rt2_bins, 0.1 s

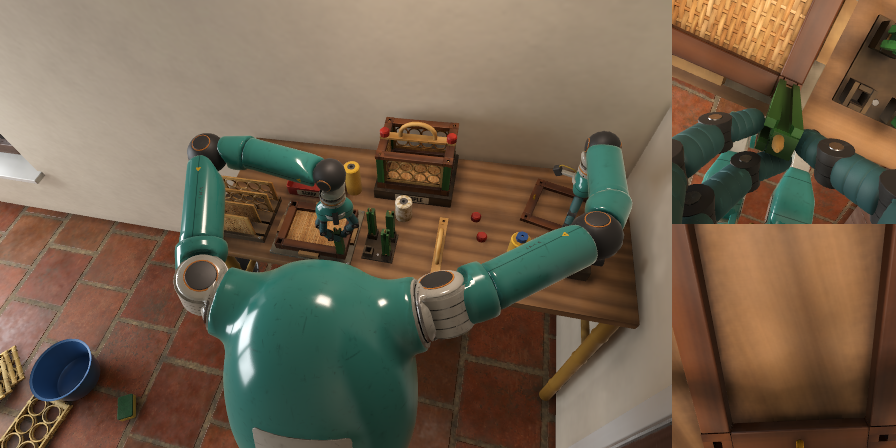R 511 -604 38, -1 0 -100, 91 -41 0, 126, tips 0 -101 126, 12 102 129, -12 102 129. L 339 17 128, 0 4 -100, 23 -97 -4, 8, tips 0 14 144, 12 -19 147, -12 -2 144. Base. Camera -303 -187 1106, 56 18 -81, 13 -98 -13

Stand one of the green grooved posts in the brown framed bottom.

0 128 128 128 128 128 128 0 128 128 128 128 128 128 128 128 128 128 128 130 128 128 128 194 128 136 129 128 122 128 128 114 129 128 128 128
